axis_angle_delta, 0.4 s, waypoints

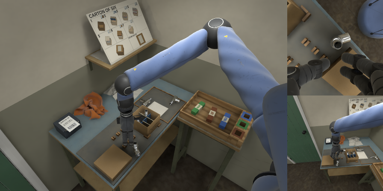R 688 -110 130, -6 4 -100, -84 54 8, 21, tips 0 -22 175, 15 22 177, -15 21 177. Base. Camera 147 194 988, 60 -45 -67, -60 -80 0

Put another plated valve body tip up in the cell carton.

position: -1.7 -2.5 -1.4; rotation: -0.41 -0.49 -0.77 0.7; gripper: 2.7; thumb: 0.0 -0.3 0.2; index: 0.0 0.2 0.1; middle: 0.0 0.3 0.1
base: 0.0 0.0 0.0
